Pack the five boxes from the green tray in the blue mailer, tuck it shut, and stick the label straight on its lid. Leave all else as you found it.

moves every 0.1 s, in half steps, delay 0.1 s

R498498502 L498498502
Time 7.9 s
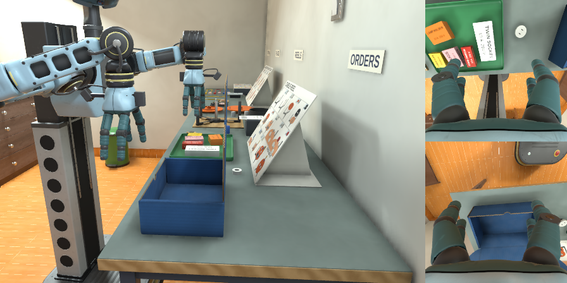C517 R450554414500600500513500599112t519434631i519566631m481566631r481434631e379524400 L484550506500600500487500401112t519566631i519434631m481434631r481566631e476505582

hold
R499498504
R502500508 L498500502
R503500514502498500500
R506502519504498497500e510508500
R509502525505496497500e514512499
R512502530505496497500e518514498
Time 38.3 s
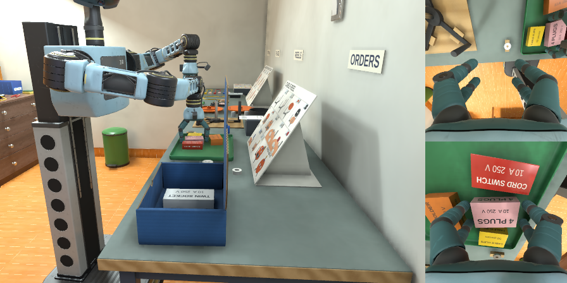C517 R480590548500600500401500486084t519450631i519550631m481551631r481450631e460530474 L474549599500600500487500401060t519538631i519462631m481462631r481538631e422515651

hold
R498500498t500506500i500496500m500496500r500504500
Rt500506500i500496500m500496500r500505500
R498500498t500505500i500496500m500496500r500505500
Rt500501500i500496500m500496500r500505500
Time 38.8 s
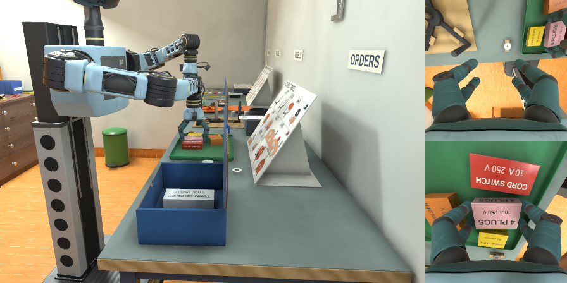C517 R480590548500600500401500487072t519457631i519546631m481545631r481456631e460531474 L474549599500600500487500401060t519538631i519462631m481462631r481538631e422515651

Ri500501500m500501500r500505500
Rt500504500i500496500m500496500r500504500
Rt500508500i500489500m500489500r500510500
Rt500512499i500482499m500482499r500515499
Rr500515499
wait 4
R497500496
hold
hold
hold
Rt500508500i500488500m500488500r500511500
Rt500503500i500496500m500496500r500504500
Rt500499500i500501500m500501500r500499500
Rt500498500i500503500m500503500r500497500
Rt500498500i500502500r500498500
Rm500501500
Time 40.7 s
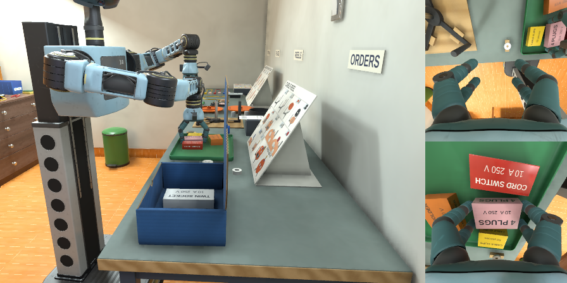C517 R480590548500600500401500487074t519456631i519547631m481547631r481456631e460531474 L474549599500600500487500401060t519538631i519462631m481462631r481538631e422515651

R498496498t500493500i500506500m500506500r500494500
R498480498m500504500
R498460498i500502500
R498440498e505470503
R498430498i500499500e506460501
R498430498e504464501
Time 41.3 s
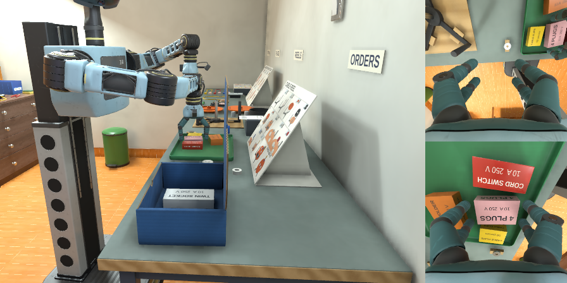C517 R480586548500600500401500487085t519450631i519551631m481550631r481450631e460529474 L474549599500600500487500401060t519538631i519462631m481462631r481538631e422515651

R498440498e503472505
R498458498e501484506
Re501492504
R498490498
hold
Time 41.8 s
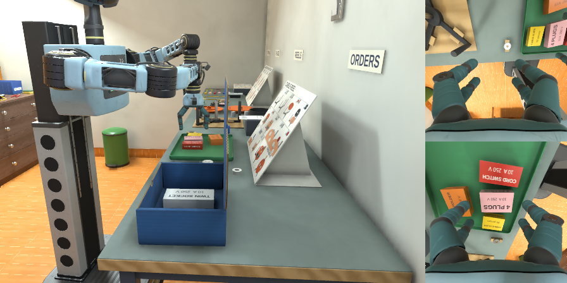C517 R479576548500600500401500487085t519450631i519551631m481550631r481450631e461524474 L473549599500600500487500401060t519538631i519462631m481462631r481538631e422514651

hold
hold
R498520498t500502500i500499500m500499500r500501500
R495542497500502500500t500506501i500493501m500493501r500506501
R495562497t500501500i500499500m500499500r500501500
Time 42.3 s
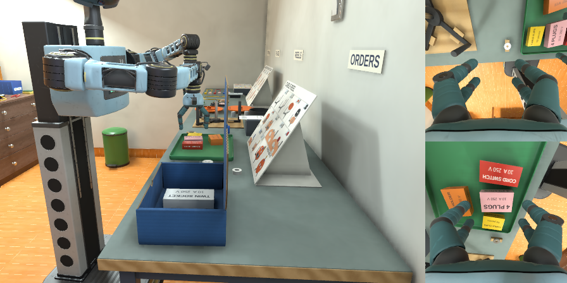C517 R479578548500600500401500487081t519452631i519549631m481549631r481451631e461525474 L473549599500600500487500401060t519538631i519462631m481462631r481538631e422515651

R495568497500504500500i500499500
R498566498t500498500
R498558498m500501500
R498540498
R498522498
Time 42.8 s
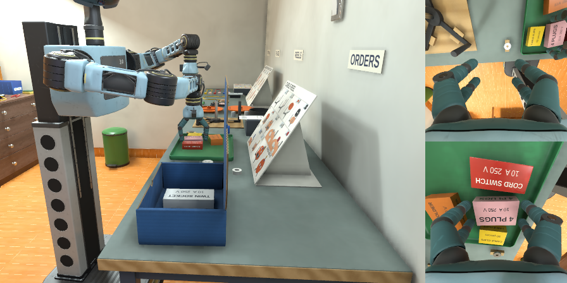C517 R479589548500600499401500488081t519451631i519548631m481549631r481451631e460529474 L474549599500600500487500401060t519538631i519462631m481462631r481538631e422515651

hold
Rt500505500i500496500m500496500r500504500
R498502498
Rt500505500i500496500m500496500r500504500
Rt500505500i500496500m500496500r500504500
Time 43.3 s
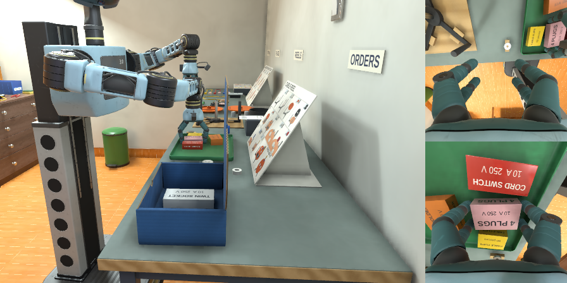C517 R479591548500600500401500488073t519456631i519545631m481545631r481455631e460531474 L473549599500600500487500401060t519538631i519462631m481462631r481538631e422515651

Rt500499500i500501500m500496500r500505500
Rt500499500i500501500m500501500
Rt500503500i500496500m500497500r500503500
Rt500508500i500489500m500490500r500510500
Rt500512499i500483499m500483499r500516499
Ri500483499m500483499r500516499
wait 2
R498470498
R498440492
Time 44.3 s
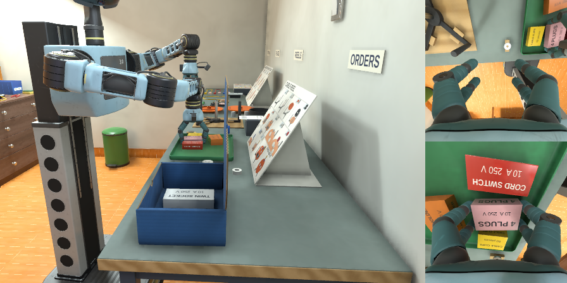C517 R479591548500600500401500488069t519458631i519544631m481543631r481458631e460531474 L474549599500600500487500401060t519538631i519462631m481462631r481538631e422515651

R497418464500504500500e509462465
R496414429500512500500e509460433
R497422388500528500500e504464393
R497432360500542500500e493472369
R498440343500554500500e480478355
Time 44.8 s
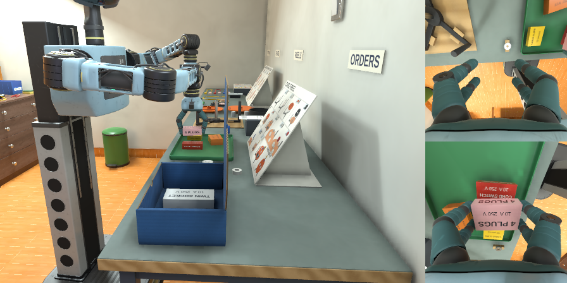C517 R479577537500600500400500496069t519458631i519544631m481543631r481458631e461525465 L473549599500600500487500401060t519538631i519462631m481462631r481538631e422515651

R500444334500560500500e465482352
R500450333500564500500e451484353
R501458328498564502500e441486361 Le502500500
R503466328498566502500e430486368
R503474326498566502500
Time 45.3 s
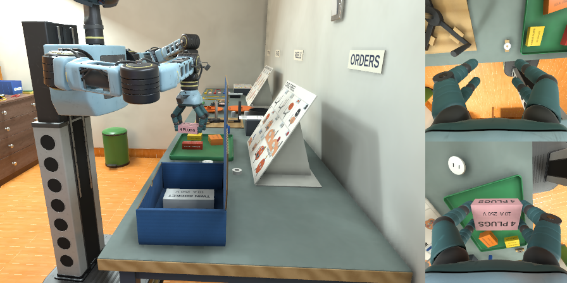C517 R480567503501600501408501539069t519458631i519544631m481543631r481458631e452521432 L473549599500600500487500401060t519538631i519462631m481462631r481538631e422515651

R502480324498566502500
R502486322498564500500
R500494322498564500500
R502498322498564500500
R502500324498564500500e394492430
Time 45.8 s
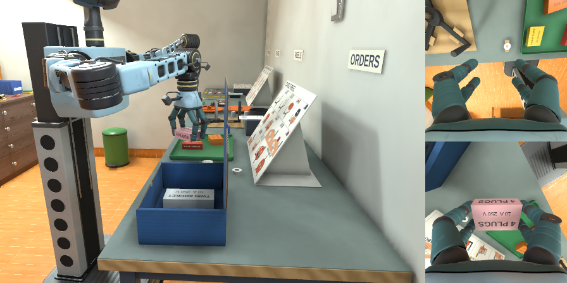C517 R481564473501600501429500571069t519458631i519544631m481543631r481458631e437520414 L473549599500600500487500401060t519538631i519462631m481462631r481538631e422516651

R502502324498566502500e396488440
R502502324498566502500
R502502322498566500500
R504502322498564500500
R504502323498564500500
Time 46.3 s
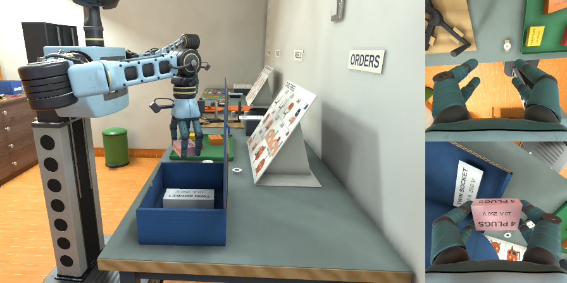C517 R482564437500600501469499595069t519458631i519544631m481543631r481458631e414519401 L473549599500600500487500401060t519538631i519462631m481462631r481538631e422516651

R505502325498560500500
R504504334498552500500
R504502354498538498500
R502502381
R500500422
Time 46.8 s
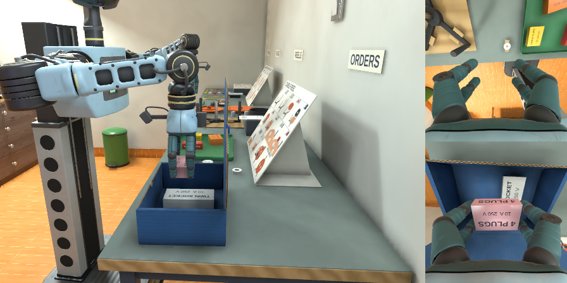C517 R483565409500600501499499600069t519458631i519544631m481543631r481458631e408519400 L473549599500600500487500401060t519538631i519462631m481462631r481538631e422516651

R499500457
R498500482498502500500
hold
hold
hold
hold
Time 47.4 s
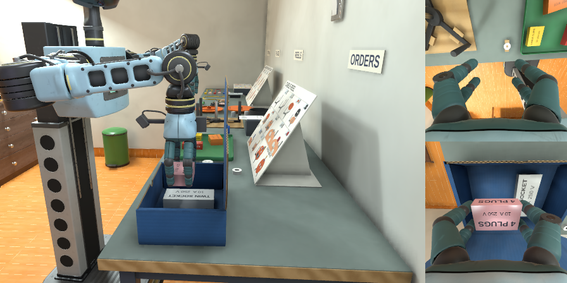C517 R483565401500600500502500600069t519458631i519544631m481543631r481458631e407519399 L473549599500600500487500401060t519538631i519462631m481462631r481538631e422515651

hold
R498498502
R499498504
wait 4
R498526498
R499554494
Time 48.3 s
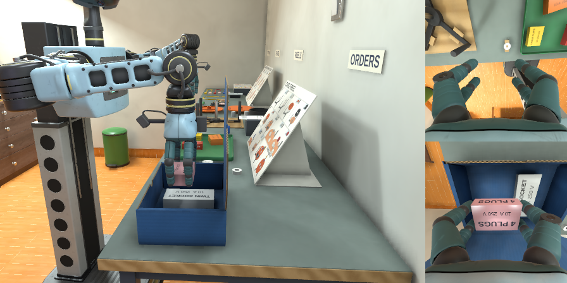C517 R484565402500600500502500600069t519458631i519544631m481543631r481458631e407519399 L473549599500600500487500401060t519538631i519462631m481462631r481538631e422515651

R498584490
R498598490e500512500
R498600492
R497592495
R497576496
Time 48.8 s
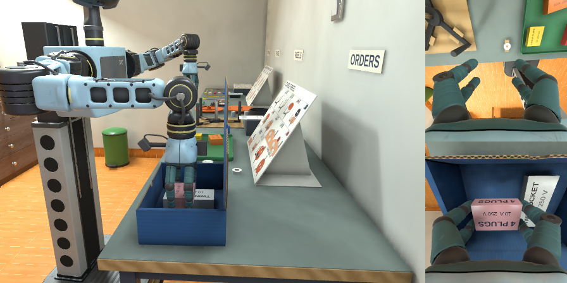C517 R484582400500600500502500600069t519458631i519544631m481543631r481458631e407522400 L473549599500600500487500401060t519538631i519462631m481462631r481538631e422515651

R498558498t500507500i500488500m500488500r500511500
R498536500t500502500i500496500m500496500r500504500
Rt500499500i500501500m500501500r500499500
Rt500497500i500503500m500503500r500497500
Rt500495500i500505500m500505500r500495500
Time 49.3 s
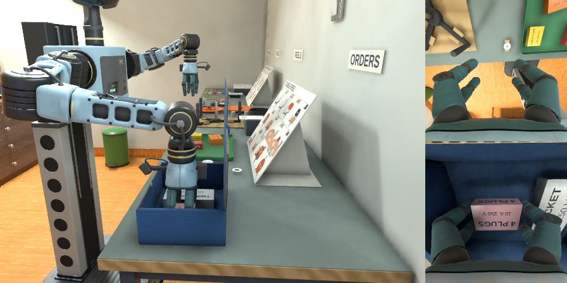C517 R484591400500600500502500600072t519457631i519545631m481545631r481457631e408523400 L473549599500600500487500401060t519538631i519462631m481462631r481538631e422515651

Rt500492500i500507500m500507500r500493500
Rt500495500i500504500m500504500r500495500
Ri500501500m500501500
hold
hold
R499470504t500513500i500489500m500489500r500511500
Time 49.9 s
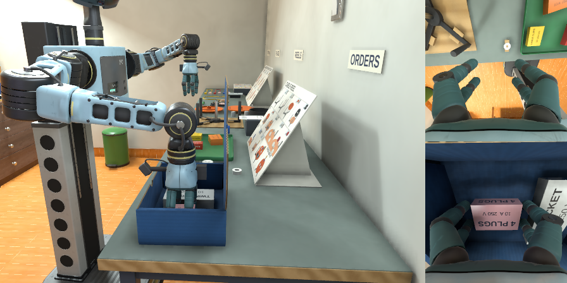C517 R484591400500600500502500600084t519450631i519550631m481550631r481450631e408523400 L473549599500600500487500401060t519538631i519462631m481462631r481538631e422515651

R500440512i500488500 L498500500
R509414545t500512500i500489500m500489500r500511500
R515404583t500501500i500498500m500498500r500501500
R514404618t500505500i500492500m500492500r500506500
R508410639t500509499i500485499m500486499r500513499
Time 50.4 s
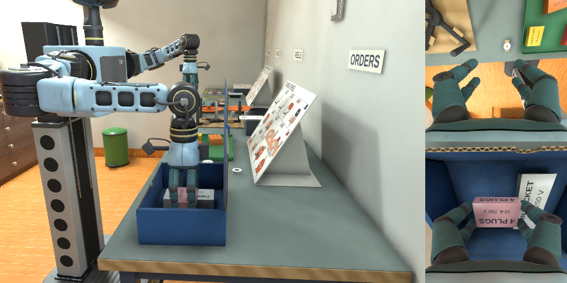C517 R486577409500600500502500600071t519458631i519545631m481544631r481457631e409521400 L473549599500600500487500401060t519538631i519462631m481462631r481538631e422515651

R495420652t500511499i500483499m500483499r500515499e539488510
R486432658502500502500m500484499e541486512
R479448664e550486516
R478464668
R481482674
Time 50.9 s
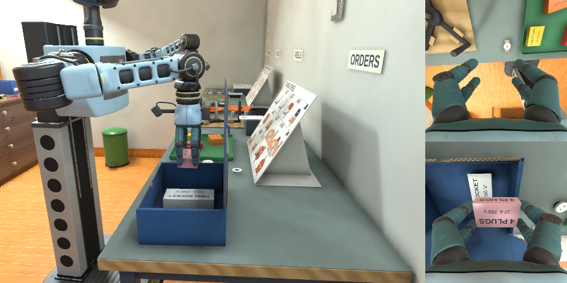C517 R484565436500600500502500600069t519459631i519544631m481543631r481458631e415519402 L473549599500600500487500401060t519538631i519462631m481462631r481538631e422515651

R485496675
R489508676
R491518675
R493526675
R495532675e603518593
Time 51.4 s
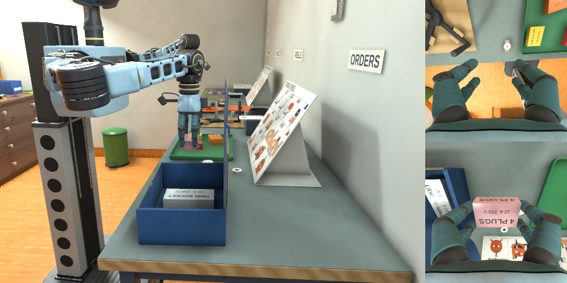C517 R482566472500600499502501600069t519459631i519544631m481543631r481458631e436521413 L474549599500600500487500401060t519538631i519462631m481462631r481538631e422515651

R495534675e600516606
R495534675e594510617
R491532675
R489530674502500498500
R486526670
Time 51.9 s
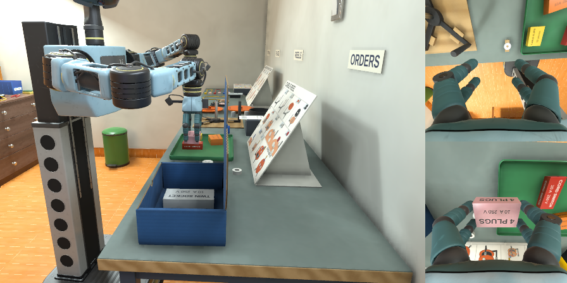C517 R482572502499600499502501600069t519459631i519544631m481543631r481458631e451523430 L474549599500600500487500401060t519538631i519462631m481462631r481538631e422515651

R483522665
R483516643
R483512616
R489508574
R492504540
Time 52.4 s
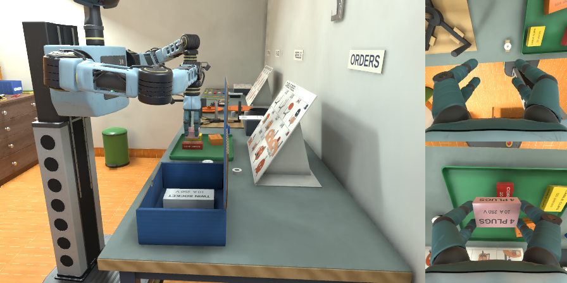C517 R480576530500600499502501600069t519459631i519544631m481543631r481458631e460525455 L474549599500600500487500401060t519538631i519462631m481462631r481538631e422515651

hold
hold
hold
hold
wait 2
R499500496
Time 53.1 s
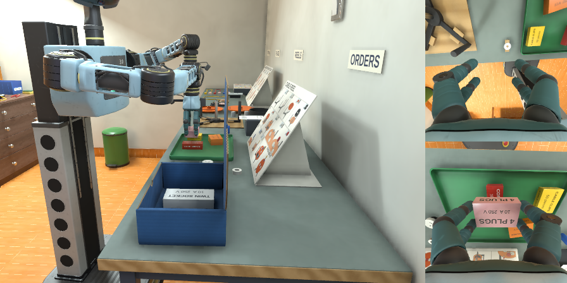C517 R479576534500600500502500600069t519459631i519544631m481543631r481458631e461526459 L474549599500600500487500401060t519538631i519462631m481462631r481538631e422515651

hold
hold
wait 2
R497518496
R497538496500498500500
R497556496
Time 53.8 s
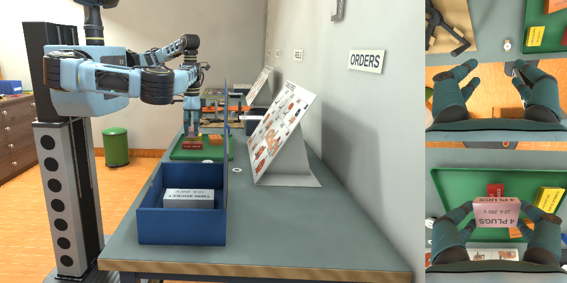C517 R479577533500600500502500600069t519459631i519544631m481543631r481458631e461527459 L473549599500600500487500401060t519538631i519462631m481462631r481538631e422515651

R497562496
R497562496
R498554498e496520503
R498550498e496518503
Re498510502
